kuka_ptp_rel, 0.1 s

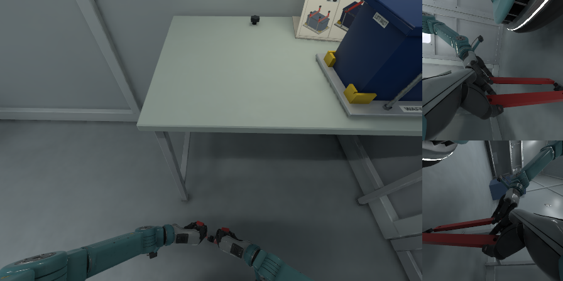R joints 22 18 -55 60 9 19 -39, 404 -54 265, 61 13 -78, 13 96 26, 12, tips 15 29 124, 15 66 125, 6 45 62. L joints 43 20 -81 50 -7 29 -19, 426 43 266, 55 -37 -75, 33 92 -21, 13, tips 15 -27 124, 15 -65 125, 6 -45 62. Torso joints 24. Base. Head 0 55. Camera 289 -1 1055, 57 0 -82, 0 -100 0

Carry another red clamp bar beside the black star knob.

R: PTP_REL {A1 0.05, A2 -0.01, A3 -0.04, A4 -0.08, A5 0.01, A6 0.04, A7 0.05}
R: GRIP(0.0)
L: PTP_REL {A1 0.02, A2 -0.04, A3 -0.02, A4 -0.08, A5 0.00, A6 0.02, A7 0.03}
L: GRIP(0.0)
SET_base({forward -0.1, left -3.9, turn_left -0.02})
